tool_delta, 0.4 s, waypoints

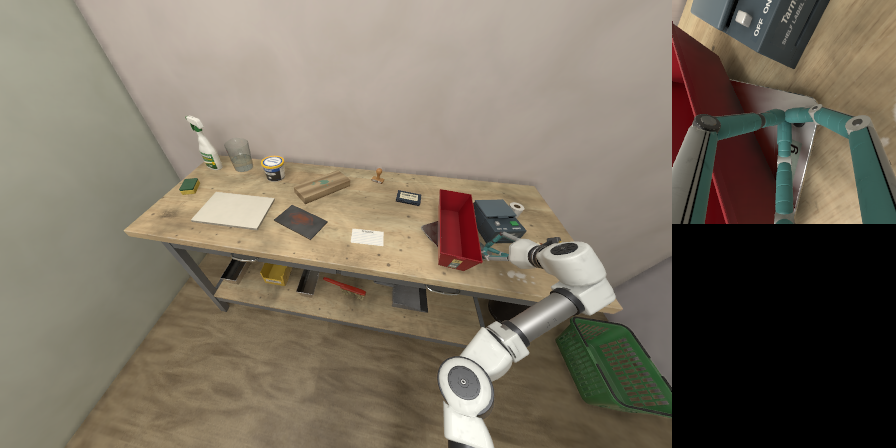R 535 626 496, 3 71 71, -3 71 -71, 0, tips 0 -4 200, 5 4 200, -5 4 200. Base. Head 5 45. Camera 1577, 0 71 70, 100 0 0

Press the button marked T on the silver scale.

R499516519500500500500t500505498i495497498m506497498
